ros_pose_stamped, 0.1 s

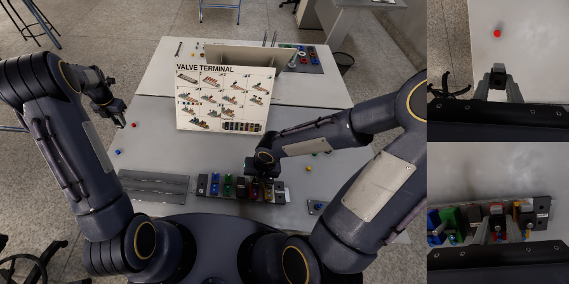R 323 -123 82, 0 0 -100, 0 -100 0, 28. L 503 449 122, 0 0 -100, -5 -100 0, 28. Base. Head 6 57. Camera 42 8 738, 54 5 -84, 10 -100 0
right_pose: {position: {x: 0.3230, y: -0.1228, z: 0.0818}, orientation: {x: 1.000, y: -0.002, z: -0.001, w: 0.002}}
right_gripper: {position: 0.0276}
left_pose: {position: {x: 0.5032, y: 0.4490, z: 0.1219}, orientation: {x: 1.000, y: -0.025, z: 0.000, w: 0.001}}
left_gripper: {position: 0.0276}
base: {forward: 0.0000, left: 0.0000, turn_left: 0.000}
head: {pan: 0.098, tilt: 0.990}

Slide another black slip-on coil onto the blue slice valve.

right_pose: {position: {x: 0.3231, y: -0.1234, z: 0.0805}, orientation: {x: 1.000, y: -0.003, z: -0.002, w: 0.002}}
right_gripper: {position: 0.0000}
left_pose: {position: {x: 0.5040, y: 0.4491, z: 0.1376}, orientation: {x: 1.000, y: -0.025, z: -0.002, w: 0.002}}
left_gripper: {position: 0.0000}
